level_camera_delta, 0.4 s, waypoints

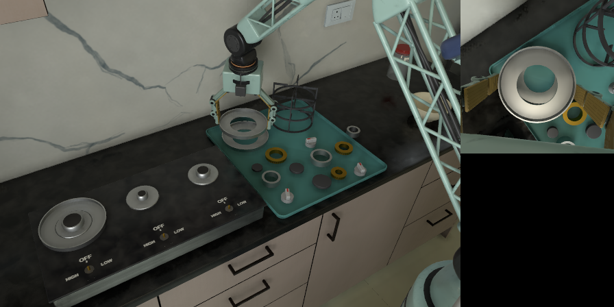R 40 811 1116, 2 99 12, 98 0 -18, 169. Camera 1737, 0 65 76, 100 1 0

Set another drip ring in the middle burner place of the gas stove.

R446452435500500499492
